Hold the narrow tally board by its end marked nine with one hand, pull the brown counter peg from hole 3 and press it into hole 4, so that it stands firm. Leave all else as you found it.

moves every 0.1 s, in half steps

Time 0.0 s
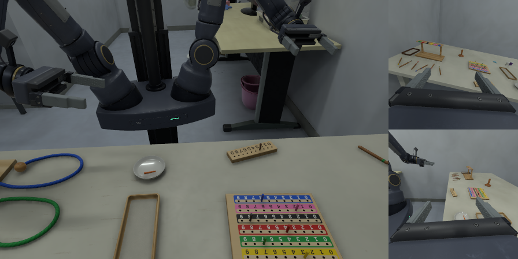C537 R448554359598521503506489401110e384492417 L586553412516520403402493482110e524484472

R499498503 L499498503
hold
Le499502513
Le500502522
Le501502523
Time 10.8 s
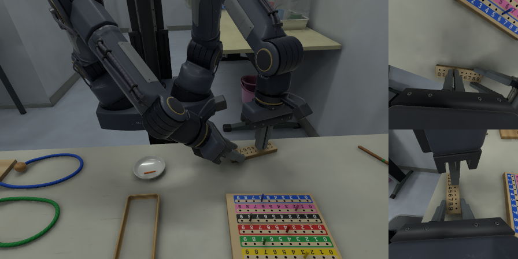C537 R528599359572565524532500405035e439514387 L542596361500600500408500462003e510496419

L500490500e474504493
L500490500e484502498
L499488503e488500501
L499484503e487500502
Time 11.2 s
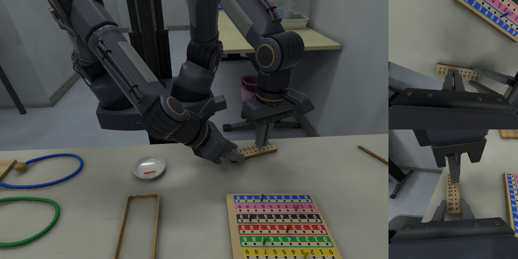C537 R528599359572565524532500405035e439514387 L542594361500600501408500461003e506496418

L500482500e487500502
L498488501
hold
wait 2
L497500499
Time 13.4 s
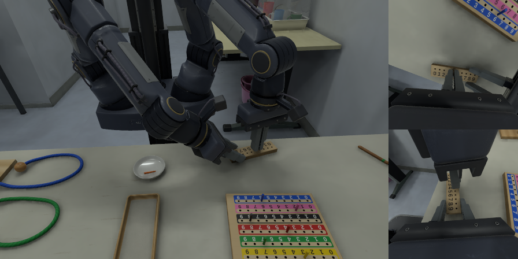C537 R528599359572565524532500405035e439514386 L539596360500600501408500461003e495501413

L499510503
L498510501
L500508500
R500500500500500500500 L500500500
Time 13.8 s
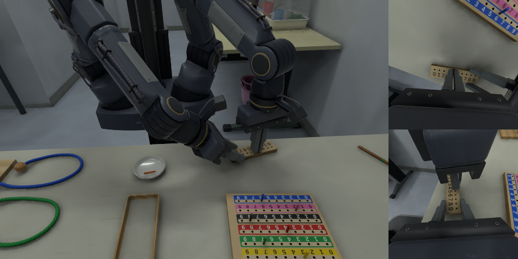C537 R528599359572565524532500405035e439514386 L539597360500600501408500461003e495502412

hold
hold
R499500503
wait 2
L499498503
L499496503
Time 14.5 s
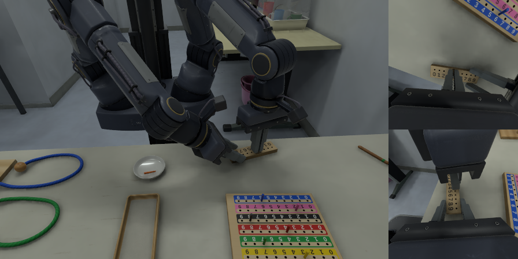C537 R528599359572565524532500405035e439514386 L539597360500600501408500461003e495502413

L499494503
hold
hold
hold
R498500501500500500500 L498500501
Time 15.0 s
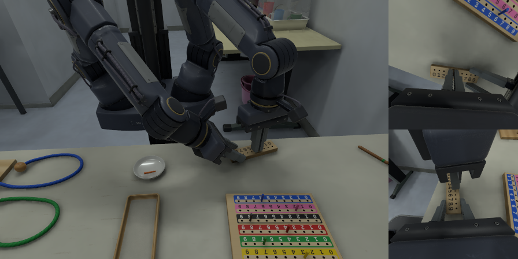C537 R528599359572565524532500405035e439514386 L539597360500600501408500461003e495501413

R498500501501500497511 L498502501500500500517
hold
hold
hold
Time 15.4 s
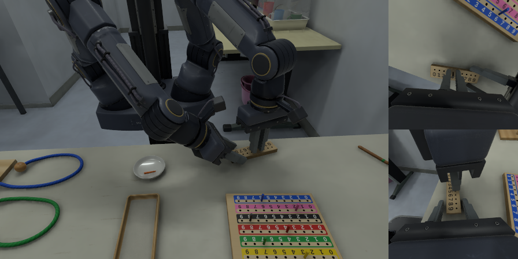C537 R528599359573564525532500405046e438515386 L539597360500600501408500461018e495502413

L499500503
hold
R498496501 L498496501499500498506
R493484500 L498480504
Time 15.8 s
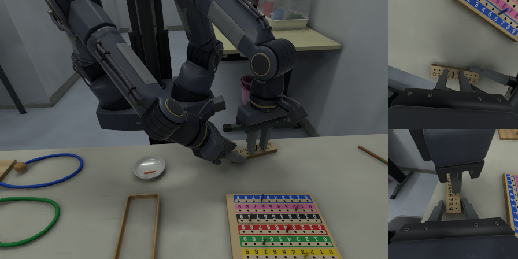C537 R528599359573564525532500405046e438514386 L539597360500600501408501461026e495501413

R484468498500500500535 L497462507500500500540
R477450494 L495444511500500500540e491484523
R473440492 L491432518500500500530e476486528
R470434491 L487428528e474482537
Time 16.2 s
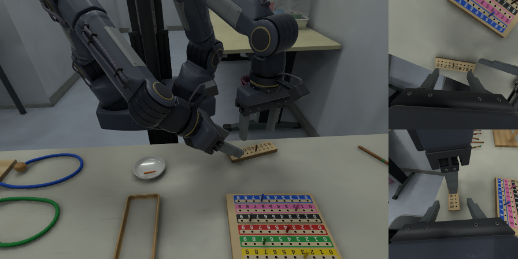C537 R523588357573564525532500405075e434509389 L538584363500600500408500461070e492498418

R468434492 L485432534e472484538
R473442492 L485444534e468490531
R477454494 L485456532e475492527
R482464495 L489468527e481494522
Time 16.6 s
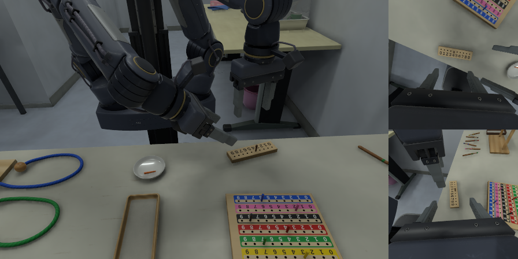C537 R517577355573564525532500405081e429504393 L535573370500600500408500461070e486495426

R486474497 L490478521e486498514
R493488500 L493488512e491500504
L499496506e496502498
hold
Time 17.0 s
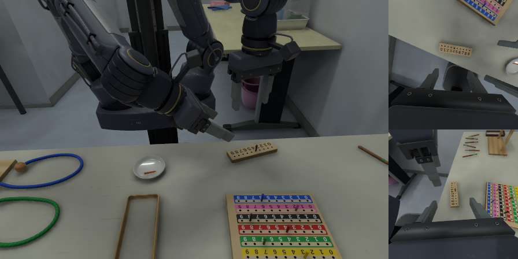C537 R516575355573564525532500405081e428502394 L534571372500600500408500461070e484494429

hold
hold
hold
hold
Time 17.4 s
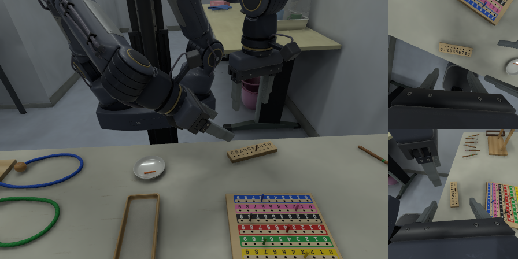C537 R516574355573564525532500405081e428502394 L534571372500600501408500461070e484494429

hold
hold
hold
hold
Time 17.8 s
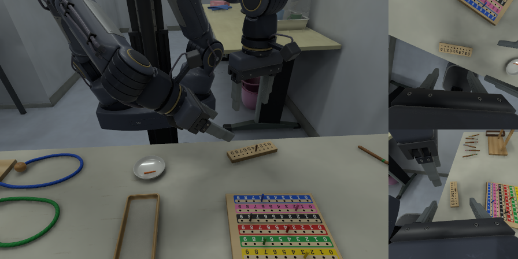C537 R516575355573564525532500405081e428502394 L534571372500600501408500461070e484494429

done
